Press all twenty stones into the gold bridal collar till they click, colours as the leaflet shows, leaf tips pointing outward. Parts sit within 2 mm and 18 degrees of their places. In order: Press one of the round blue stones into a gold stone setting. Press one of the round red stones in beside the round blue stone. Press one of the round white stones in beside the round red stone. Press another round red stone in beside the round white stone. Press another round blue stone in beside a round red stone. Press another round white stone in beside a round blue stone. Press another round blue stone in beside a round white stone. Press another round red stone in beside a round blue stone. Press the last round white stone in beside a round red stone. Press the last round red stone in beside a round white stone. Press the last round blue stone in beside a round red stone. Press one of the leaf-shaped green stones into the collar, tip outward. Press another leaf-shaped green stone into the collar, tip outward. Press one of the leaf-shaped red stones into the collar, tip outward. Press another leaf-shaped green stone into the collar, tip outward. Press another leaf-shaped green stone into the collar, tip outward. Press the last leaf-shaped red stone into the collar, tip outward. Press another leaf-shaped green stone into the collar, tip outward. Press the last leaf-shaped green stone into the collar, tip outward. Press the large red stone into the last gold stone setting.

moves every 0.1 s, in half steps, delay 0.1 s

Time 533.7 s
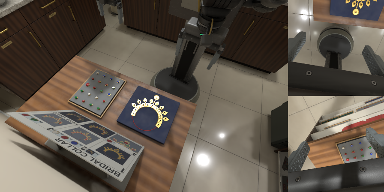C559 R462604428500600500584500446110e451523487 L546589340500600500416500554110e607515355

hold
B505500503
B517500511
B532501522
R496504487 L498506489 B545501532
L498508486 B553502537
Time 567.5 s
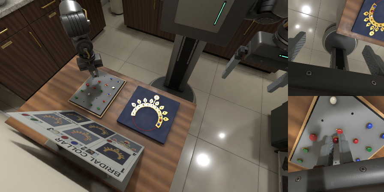C559 R441652371499600500594501533012e421559423 L573577307500600500407500538110e631502334

R603492442
R603496442499496498500
R605498441
R603500442500496500500e559494406
R605500441e566494406
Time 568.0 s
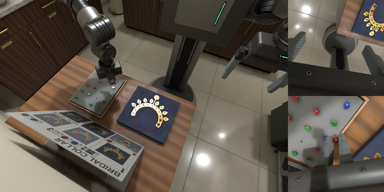C559 R466650357500600500594500535012e432557400 L573577307500600500407500538110e631502334

R603500442500498500500e569494414
R606498443499498498500
R604500444499496498500
R601502443500496500500
R603502442
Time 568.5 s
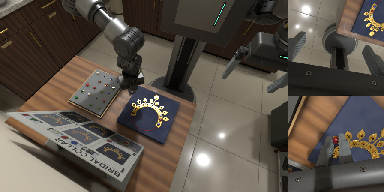C559 R492650342500600500593500538012e450556378 L573577307500600500407500538110e631502334

R605504441498498501500e593508434
R601510443e598508441
R591516450499496498500e588512452
R576522459
R550522471
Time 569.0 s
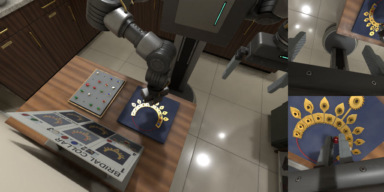C559 R517652328500600501592500540012e473559362 L574577307500600500407500538110e631502334

R525522484498500501500
R510514494
hold
hold
hold
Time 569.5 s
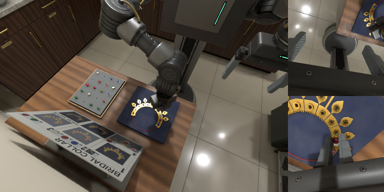C559 R524656324500600500592500540012e481563359 L573577307500600500407500538110e631502334

R498512501
R498524501
R499528503
R499522503
R500520500
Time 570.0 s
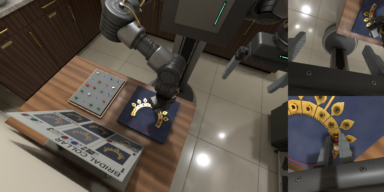C559 R524660324500600500592500540012e481565358 L573577307500600500407500538110e631502334

R500518500
R500516500
R500518500
hold
hold
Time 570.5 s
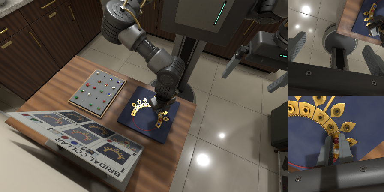C559 R524663324500600500592501540012e481567358 L574577307500600500407500538110e631502334

R500508500
R500498500
R500496500
hold
hold
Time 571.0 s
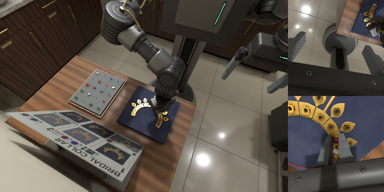C559 R524663324500600500592500540012e481567358 L573577306500600500407500538110e631502334

R500496500500500500510
R500496500500500500508
hold
hold
R499498503
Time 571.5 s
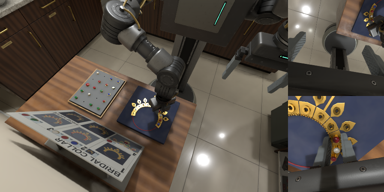C559 R524662324500600500592500540020e481567358 L573577307500600500407500538110e631502334

R498490501
R497478502500500500503
R482462513500498500500
R465456531500496500507e454460522
R439462550500496500500e428460536
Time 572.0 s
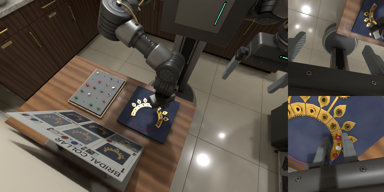C559 R522657326500600500591500541027e479564359 L574577306500600500407500538110e631502334

R421474566500494500500
R409484574502492499500
R410492575502492499500
R410496575502492499500
R410498575500492500500e414490573
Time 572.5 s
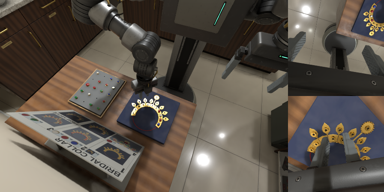C559 R502652343500600500589500546027e458558371 L573577307500600500407500538110e631502334

R410500575500490500500
R409504576501490502500
R409508576503492501500
R412510574503494501500
R423516565500494500500
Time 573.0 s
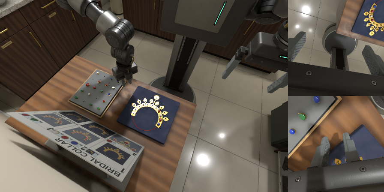C559 R479652361500600500585500553027e437558391 L573577307500600500407500538110e631502334

R435520555e455512575
R457524537500496500500e475512546
R477522519
R493514507
hold
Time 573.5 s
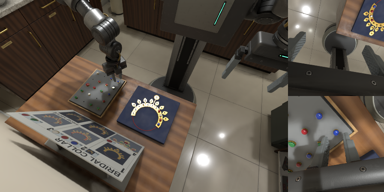C559 R467658371500600500583500556027e427561407 L573577307500600500407500538110e631502334

hold
hold
R503512501
R503526501
R501532502
R500528500
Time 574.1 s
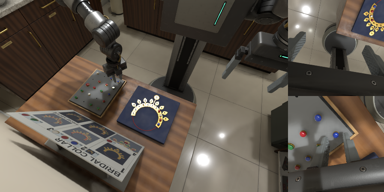C559 R468660372500600500583500556027e427563407 L573577307500600500407500538110e631502334

R500518500
R500510500
hold
hold
hold
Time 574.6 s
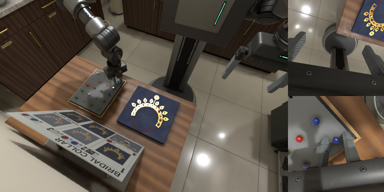C559 R468665372500600500583500556027e427566406 L573577307500600500407500538110e631502334

R500500500500500500473
hold
hold
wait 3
R500494500
R500484500
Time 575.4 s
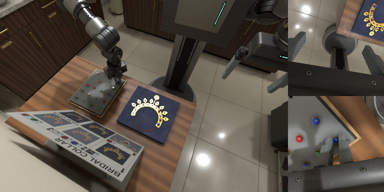C559 R468665372500600500583500556012e427566406 L573577307500600500407500538110e631502334

R507466496
R516448488
R537442472
R560450453e542458436
R578464437
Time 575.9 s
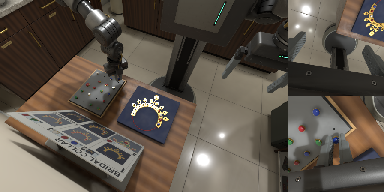C559 R471656369500600499583500555012e429561404 L573577307500600500407500538110e631502334

R586476430
R590486429
R588494430
R590498429e585496418
R590500429
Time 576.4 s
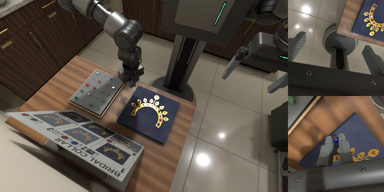C559 R491650353500600500583500556012e445556382 L573577307500600500407500538110e631502334

R589502428
R588508430
R582514434
R573520443
R552522458
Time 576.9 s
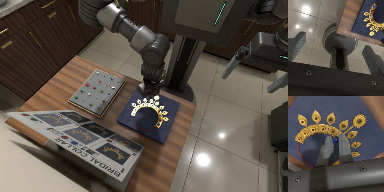C559 R513651335500600501583500556012e467558366 L573577307500600500407500538110e631502334

R530524476
R512518490
hold
R500502500
hold
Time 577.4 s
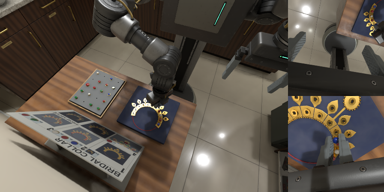C559 R521656329500600500583500556012e475562361 L573577307500600500407500538110e631502334

hold
R499512503
R499524503e505510497
R499528503
R500522500
